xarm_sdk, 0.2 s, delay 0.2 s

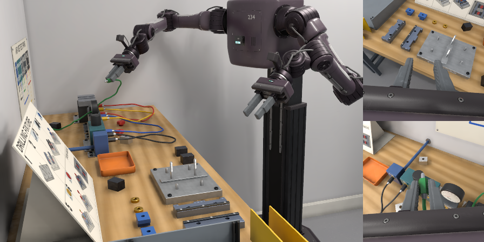R 616 -269 1094, 80 20 -56, 24 -97 0, 15. L 521 419 1059, 82 0 -58, 0 -100 0, 34. Base. Camera 1361 1237 1358, -56 -78 -26, -81 59 -4
right.set_servo_cartesian([616.1, -269.0, 1093.6, -179.9, -55.7, 14.0])
right.set_gripper_position(119)
left.set_servo_cartesian([520.6, 419.1, 1058.9, 179.7, -54.8, 0.5])
left.set_gripper_position(266)
base.move(0.0, 0.0, 0.0)

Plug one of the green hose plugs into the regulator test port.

right.set_servo_cartesian([604.3, -243.1, 1016.6, -179.7, -55.7, -1.7])
right.set_gripper_position(0)
left.set_servo_cartesian([521.3, 419.1, 1058.5, 179.6, -54.7, 0.5])
base.move(0.1, 0.0, 0.0)
